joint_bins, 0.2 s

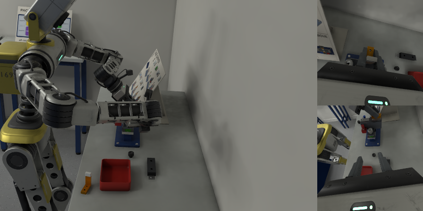R joints 93 63 -101 91 142 -73 93, 427 -206 199, -18 74 -64, 97 23 0, 45. L joints 66 28 -85 128 -158 101 90, 427 54 152, 73 -1 -69, -2 -100 0, 19. Torso joints 470. Base. Camera 391 -1369 821, 8 90 -42, 100 -5 8

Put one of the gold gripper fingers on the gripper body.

128 128 128 128 128 128 128 105 133 128 120 127 128 124 134 0 128 128 128 128
